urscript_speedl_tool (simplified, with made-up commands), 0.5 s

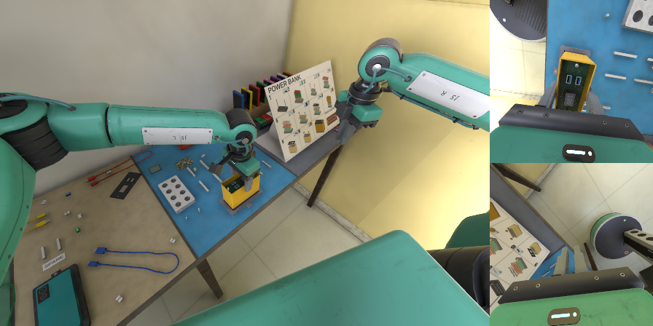R 283 346 425, 0 100 0, 20 0 -98, 11. L -11 471 362, 1 100 1, -65 0 76, 54. Base. Camera 559, 0 73 68, 100 0 0

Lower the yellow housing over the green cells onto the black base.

right: speedl(in_tool([0.000, 0.000, 0.000, 0.00, 0.00, 0.00]), a=5)
right: rq_move(229)
left: speedl(in_tool([0.001, -0.003, 0.005, 0.00, 0.00, 0.00]), a=5)
left: rq_move(145)
set_base([0.000, 0.000, 0.000])
